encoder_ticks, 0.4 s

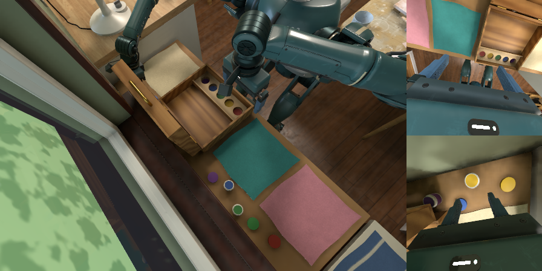R joints 109 45 -120 78 -81 66 -151, 593 -321 87, 25 -1 -97, 1 -100 1, 60. L joints 140 31 -107 94 -48 98 -121, 397 128 330, 0 0 -100, 0 -100 0, 110. Torso joints 262. Base. Camera 635 324 829, -14 -33 -93, -77 63 -10
3294,2562,686,2932,1130,2797,327,60,3637,2405,828,3118,1501,3164,674,110,262,0,0,2048

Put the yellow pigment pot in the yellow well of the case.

3253,2523,697,2861,1139,2779,299,60,3637,2405,828,3118,1501,3164,675,110,262,0,0,2048
